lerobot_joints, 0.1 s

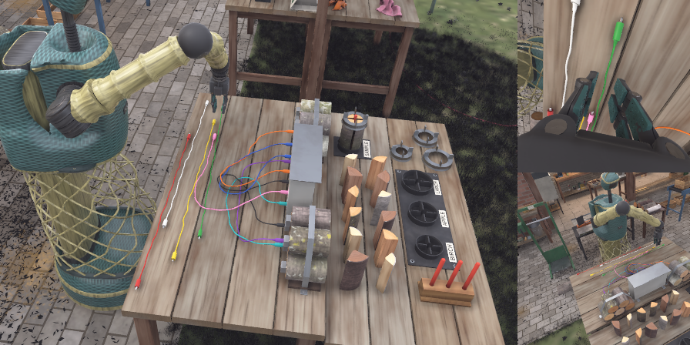R joints 123 -6 55 104 -57 -50 2, 556 238 82, -1 -1 -100, 100 -10 -1, 30. Torso joints 635. Base. Camera 711 -1627 1405, 2 74 -68, 100 2 5
{"j1.pos": 123.5, "j2.pos": -6.1, "j3.pos": 54.9, "j4.pos": 104.2, "j5.pos": -57.5, "j6.pos": -50.2, "j7.pos": 2.4, "grip.pos": 27, "t1.pos": 634.9, "forward.pos": 0.0, "left.pos": 0.0, "turn_left.pos": 0.0}

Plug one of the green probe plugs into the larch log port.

{"j1.pos": 121.3, "j2.pos": -9.8, "j3.pos": 55.2, "j4.pos": 99.7, "j5.pos": -57.3, "j6.pos": -50.3, "j7.pos": 2.7, "grip.pos": 27, "t1.pos": 635.1, "forward.pos": 0.0, "left.pos": 0.0, "turn_left.pos": 0.0}
